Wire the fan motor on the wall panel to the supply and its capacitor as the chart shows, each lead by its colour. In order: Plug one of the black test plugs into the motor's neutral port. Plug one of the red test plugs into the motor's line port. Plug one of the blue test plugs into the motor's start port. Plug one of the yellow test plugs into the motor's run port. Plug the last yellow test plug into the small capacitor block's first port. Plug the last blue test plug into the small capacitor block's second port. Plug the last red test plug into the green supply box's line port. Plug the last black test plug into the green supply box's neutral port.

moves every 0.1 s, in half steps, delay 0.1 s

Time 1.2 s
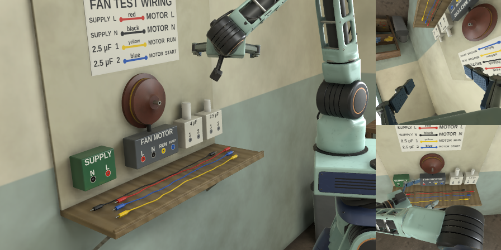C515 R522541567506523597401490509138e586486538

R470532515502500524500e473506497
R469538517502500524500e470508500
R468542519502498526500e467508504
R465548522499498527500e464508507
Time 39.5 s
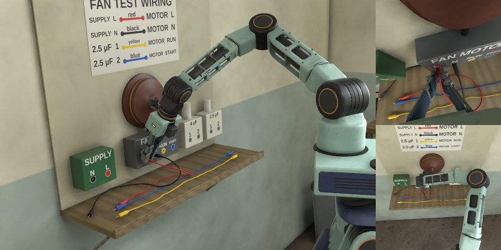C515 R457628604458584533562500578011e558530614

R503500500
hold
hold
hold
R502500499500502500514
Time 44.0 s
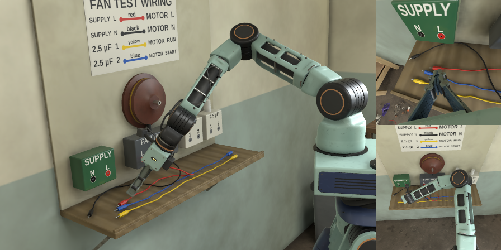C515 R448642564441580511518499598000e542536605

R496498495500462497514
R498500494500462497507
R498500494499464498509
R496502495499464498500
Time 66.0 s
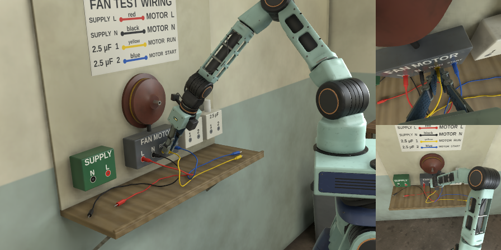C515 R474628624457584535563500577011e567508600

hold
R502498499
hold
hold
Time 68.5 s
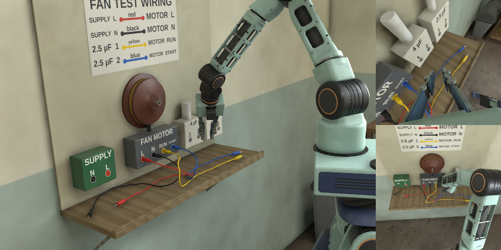C515 R511622639495584555600502506022e574500591

R546522528499536498500e492518526
R546522528500536500500e493520528
R546522528500536500500
R545524527500536500500
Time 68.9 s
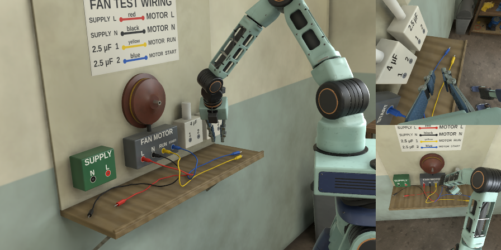C515 R521627646511584553598501478022e571504596

R545522527500536500500
R543524525500534500500
R541526525500536500500
R531532522499536498500
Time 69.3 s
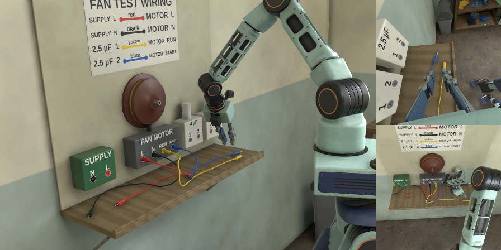C515 R531632652525584548588501452022e570508601

R523540518499534498500e483542537
R514542512500530500500e482542533
R509534508500522500500e484532522
R504520502500512500500e489520513
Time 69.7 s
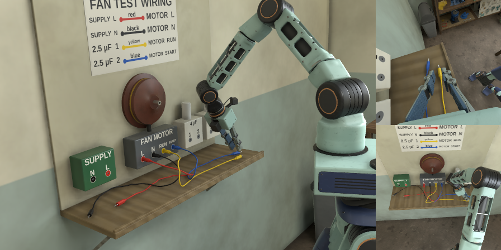C515 R536640656537584539573500431022e566516608

hold
hold
hold
hold
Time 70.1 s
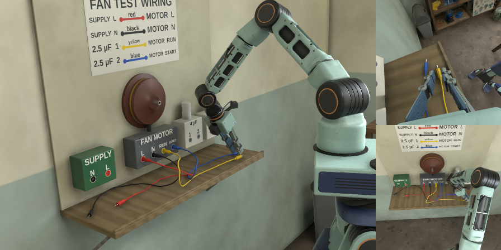C515 R537643656539584537569500427022e565519610

R498506501503500500500
R497512500
R500522500
R504526502
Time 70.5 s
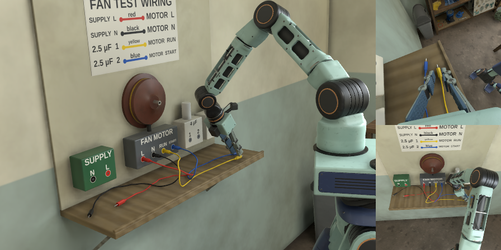C515 R537644656539584538569501427022e564520610

R505522504
R504514505
R502508503
hold
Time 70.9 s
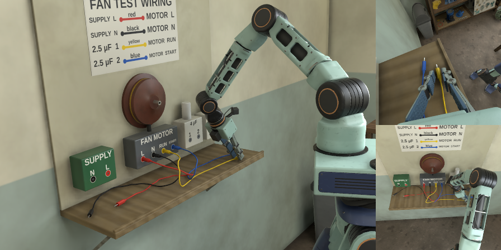C515 R538649657539584538569501427022e563522612

R500504500500500500477
hold
hold
hold
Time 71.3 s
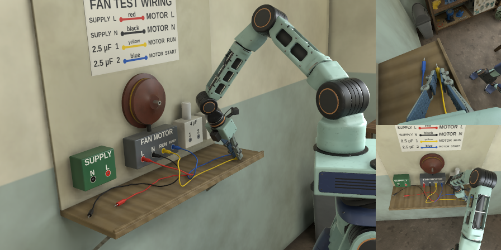C515 R538649657539584538569501427012e562522612

hold
hold
hold
hold
R498498501501494502500
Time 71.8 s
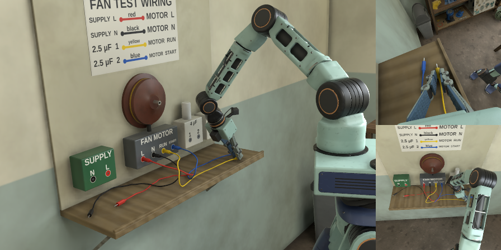C515 R538649657539584538569501427011e562522612

R497494500501488502500
R496488495500480500500
R495482494500472500500e518474487
R494480492500466500500e521470485
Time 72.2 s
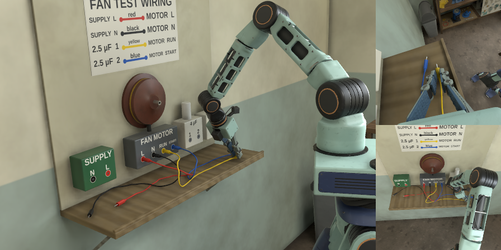C515 R537647656534584543577502436011e563520610

R494478492500464500500e520468480
R494478492499464498500
R494478495499464498500
R494480502500464500500
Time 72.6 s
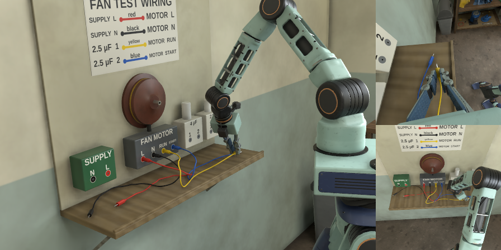C515 R535642655521584550591501459011e568513606

R496480508500464500500
R497480512500464500500
R498482514500464500500
R497482517500464500500
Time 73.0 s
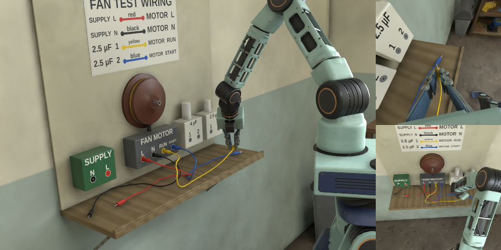C515 R534638656507584554599501486011e574506601

R496482515500466500500
R496480515500466500500
R496480515501464502500
R498482514501464502500
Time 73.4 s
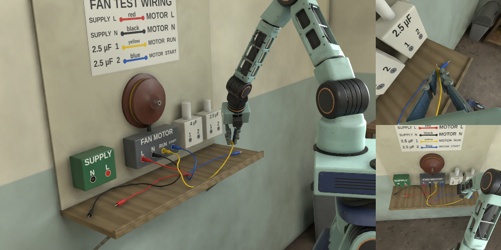C515 R534634660492583554599501514011e580502598

R496482515502462499500
R493484518500462500500
R493488520500464500500
R491492522500464500500
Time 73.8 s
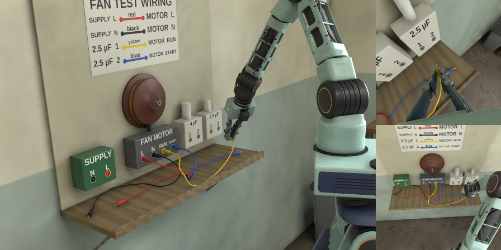C515 R533630663477583550591501541011e586499597

R488492521500464500500
R488492521500464500500
R488494521501464502500
R485494526501466502500
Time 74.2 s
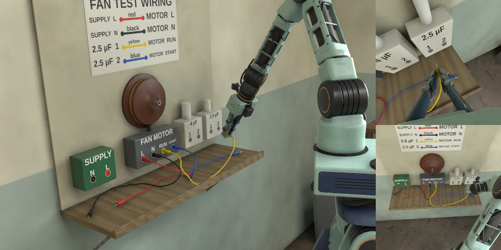C515 R531629667464583542576500564011e591500599

R481494529500470500500
R477496527500482500500
R476498525
R485498516
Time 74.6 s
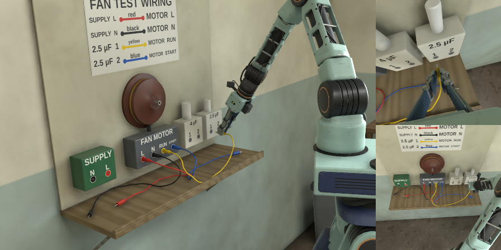C515 R526628673457583535564501577011e592503603

hold
hold
hold
hold
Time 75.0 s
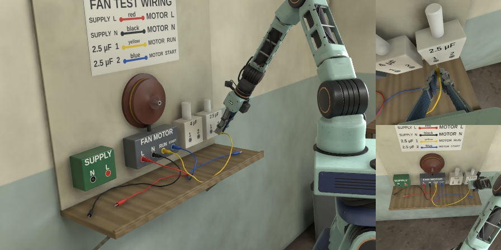C515 R525628675457583535564500577011e590503603

R498502504499500498500
R496502508
R492502509499500498500
R492502509
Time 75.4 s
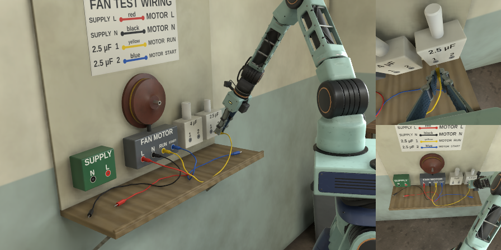C515 R525628676458584535564500577011e588504603

R493502508
R492500506
R490498507
R489498508
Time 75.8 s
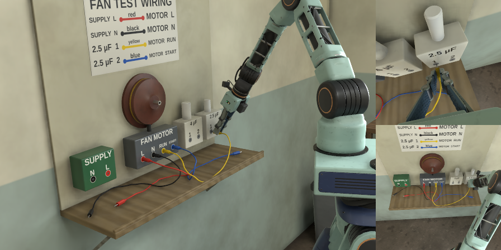C515 R523628677458584534564501577011e585504604

R488500511
R488502511
R488502511
R487502512
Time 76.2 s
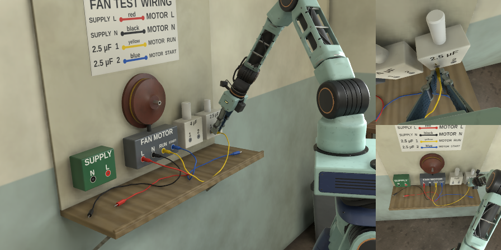C515 R521628678458584534564501577011e583505604

R485502513
R483502515
R483500515
R497502502500500500500
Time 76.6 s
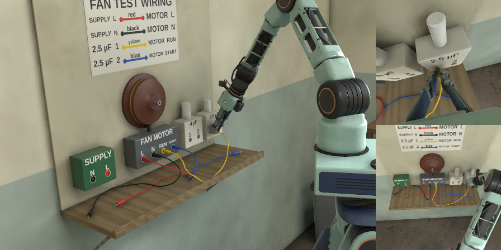C515 R521628679459585534564501577011e580506604

hold
hold
R497502502501500502500
hold
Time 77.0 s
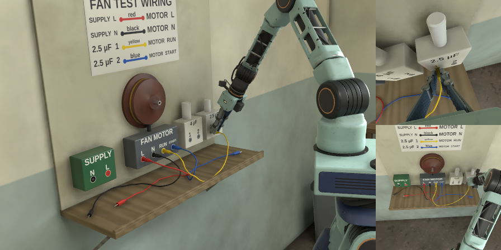C515 R521628679458585534564501577011e580505603

hold
hold
R501500502
R503500500
R503500498
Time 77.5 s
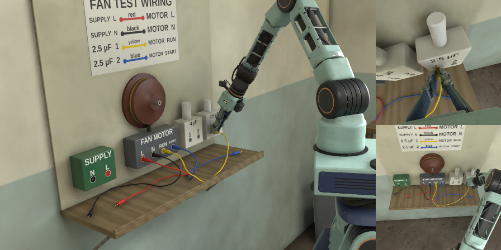C515 R521628679458584534564501577011e581505604

hold
hold
R503500498500500500514
R503500498500500500511
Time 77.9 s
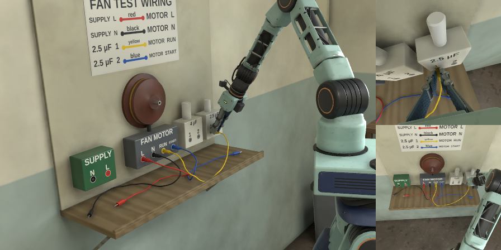C515 R521628679458584534564501577011e582505604

hold
hold
R505494496502500503500
R514484489506500508500
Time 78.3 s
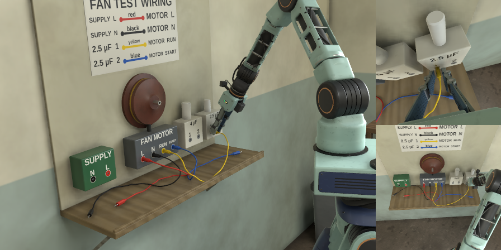C515 R521628678458584534564501577022e582505604

R525478487510504510495
R530478483511510512500
R531478482511514512500
R535478487511518512492e604520513
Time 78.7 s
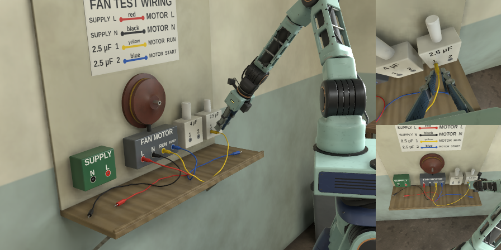C515 R526624675454578543568500573017e601505606

R533488488510526510500e572520509
R532494489509532508488e550520510
R532498489506536508500e527518510
R524502489504536505500e501512512
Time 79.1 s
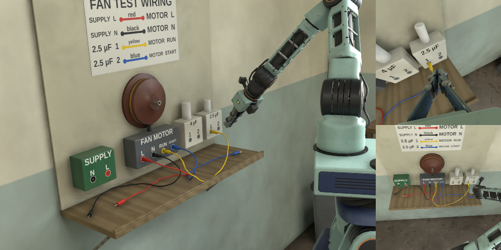C515 R534621672460571558582500557000e619509609

R510510493500536503500e473508515
R500512497497536502500e456506518
R498512497494536499500e449506518
R496512495494536499500e449510518
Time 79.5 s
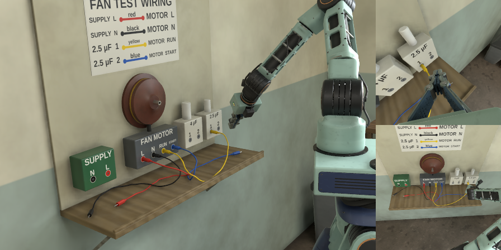C515 R536623671475570567594502533000e615511612

R495514496496536501500
R495514496494536502500
R495512496493536500500
R496512495494536499500
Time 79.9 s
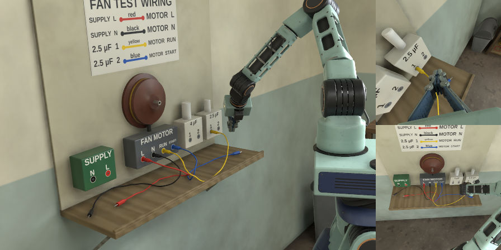C515 R535625670493573568600504506000e605514616

R495512496496538501500
R496512498496536501500
R496512495496536501500
R496512495494536499500e461530518
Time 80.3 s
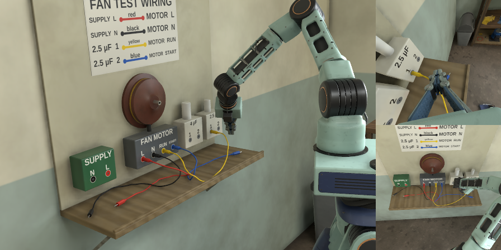C515 R534628670512576564597504477000e594518619

R495512496493536500500e464532519
R495512496494536502500e465532516
R496512495496536501500e465532513
R495512496496536501500
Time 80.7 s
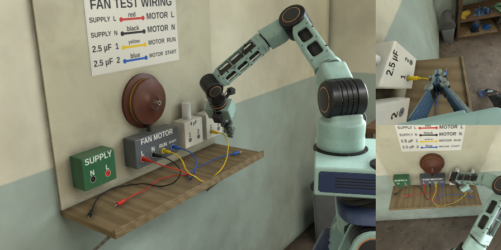C515 R533631669528579555587503451000e586525623

R495512496496536501500
R498516497497534502514
R500522497499536506509
R504528502502534509518e489530513
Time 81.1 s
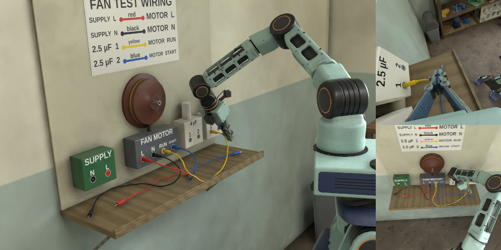C515 R532634668540581543570502429002e579532625

R508534507506532511500e499530516
R509532506507528512513
R507526502506520511500
R504516502505512506500
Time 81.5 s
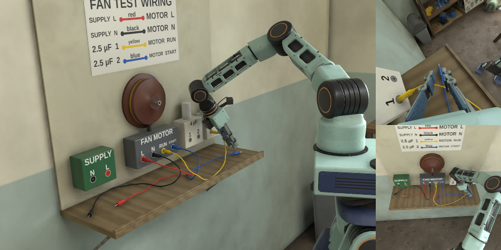C515 R534641669543583536551510415022e577538628

hold
hold
hold
R501506502494498499500
R504512502490496497500
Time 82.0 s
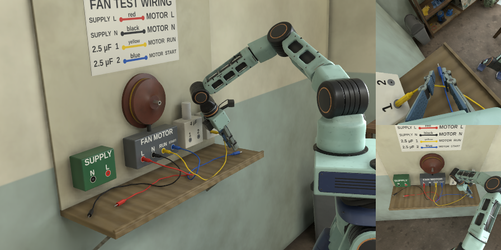C515 R534642669543583535548512413022e577538628

R507522502491496494500
R510528503491496494500
R508526504
R506518505
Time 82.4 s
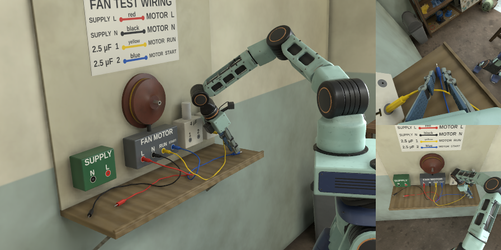C515 R536646670545584531551505414022e577542630

R504510502
hold
R500504500500500500478
Re505506504
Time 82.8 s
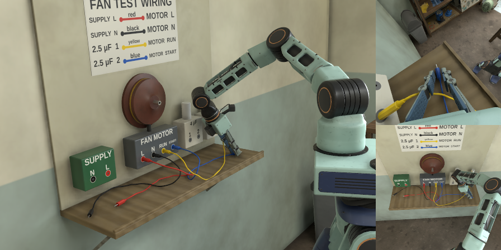C515 R537649670544584531551504414022e577543630

hold
R501502502
hold
hold
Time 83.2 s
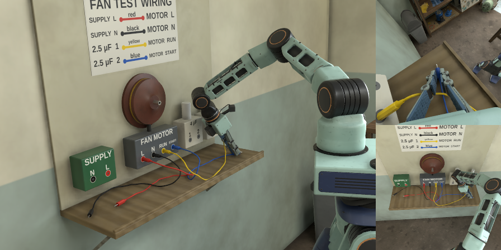C515 R537649670545584530551504414011e577544631

hold
hold
R500498500500494500500
R497494500500488500500
R495488496500480500500
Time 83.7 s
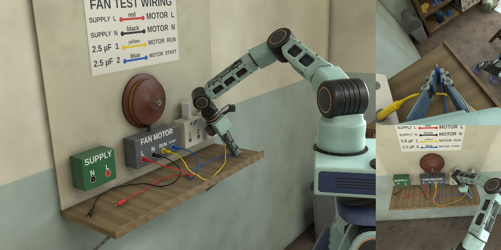C515 R537649670544584531553504415011e578543631

R494484495500474500500
R492482496500468500500
R492480496500466497500e520474493
R492478496500466497500e524474492
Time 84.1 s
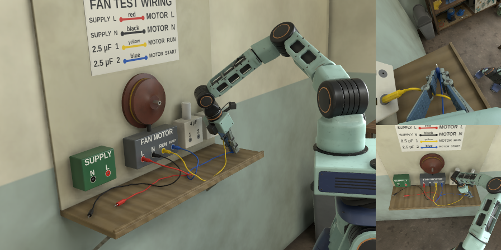C515 R535646669537584539568504427011e580538629

R492480496499466498500e526472491
R493478498500464500500e530470490
R498480501500464500500
R502480506499466498500
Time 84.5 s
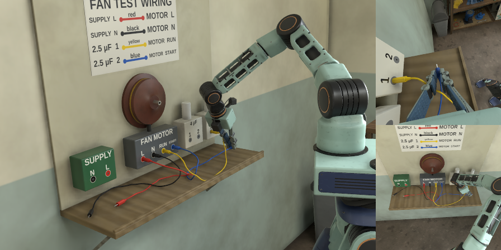C515 R534641668526583548585503448011e586532627

R502478509499466498500
R503480508500466500500
R504480509500466500500
R504480509500464500500e548478487
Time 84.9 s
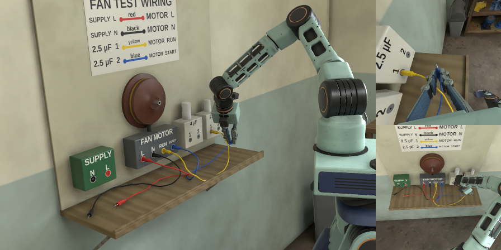C515 R534636670513583554596502473011e594525624

R504480509500464500500e551480488
R504480509500466500500e545478484
R503478508500464500500e543478481
R503478508499464498500e546482481
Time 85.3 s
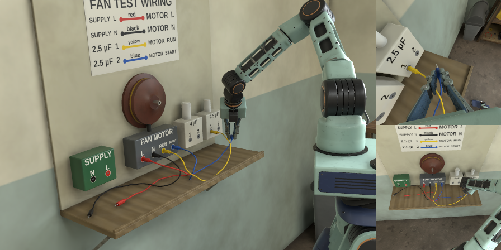C515 R535632672498583555600502500011e604520621

R504478509499464498500
R504480509500466500500
R504482509500466500500
R504482509500464500500
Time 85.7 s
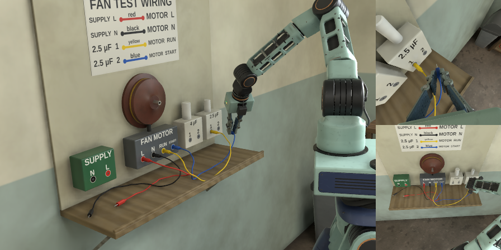C515 R536627673484583553596501526011e614516616

R503484510500464500500
R501490514499466498500
R499496518499464498500
R498502521500464500500
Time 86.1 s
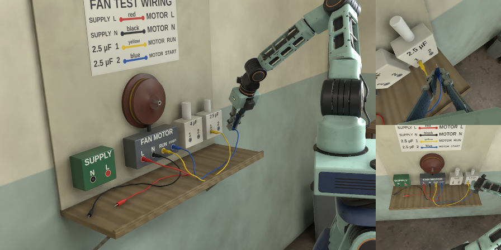C515 R537624676472584547586501551011e621514613

R498504521500464500500
R495508524500466500500
R490512527500470500500
R486516525500484500500
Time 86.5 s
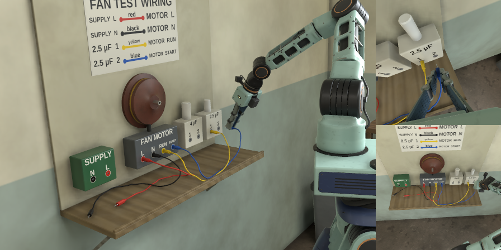C515 R536625681461584537569500572011e629522617

R484518522
R489510513e495518514
R498504504e502510506
hold
